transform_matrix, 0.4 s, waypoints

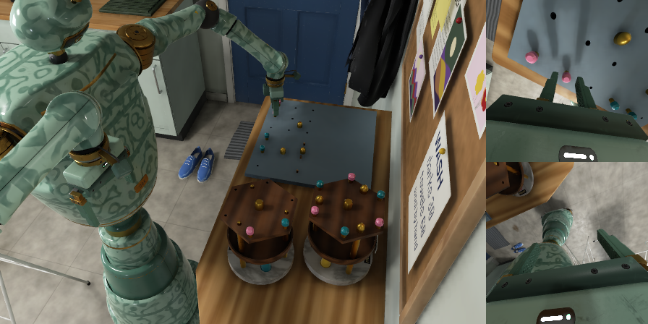R 273 -200 419, 0 0 -100, 0 -100 0, 110. L 313 618 54, 0 0 -100, 47 -88 0, 34. Base. Camera 744 -541 1016, -32 63 -71, 91 41 -5
right matrix: 1.000 0.000 -0.001 0.273 0.000 -1.000 0.000 -0.200 -0.001 0.000 -1.000 0.419; gripper: 0.110
left matrix: 0.880 0.475 0.002 0.313 0.475 -0.880 0.003 0.618 0.004 -0.002 -1.000 0.054; gripper: 0.034
base: 0.000 0.000 0.000

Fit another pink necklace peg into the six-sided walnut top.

left matrix: 0.880 0.475 0.003 0.313 0.475 -0.880 0.004 0.618 0.004 -0.002 -1.000 0.041
